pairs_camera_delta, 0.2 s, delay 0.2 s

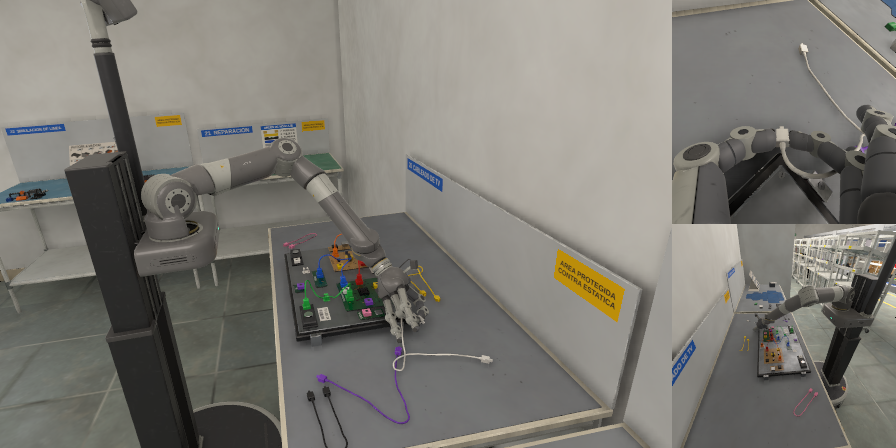R 245 280 1200, 55 78 -29, -57 10 -82, 10, tips 0 -20 157, 30 96 175, 0 14 159, -30 97 175. Base. Camera 739, -6 -93 -36

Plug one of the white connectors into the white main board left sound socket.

position x=-10 y=-49 z=-26 rotation rx=+6.2 ry=-6.1 rz=+4.3 grip=-10 thumb thumb_x=+0 thumb_y=+22 thumb_z=-14 index index_x=+0 index_y=-1 index_z=+1 middle middle_x=+0 middle_y=-34 middle_z=-26 ring ring_x=+0 ring_y=+0 ring_z=+0 | base forward=+0 left=+0 turn_left=+0.0
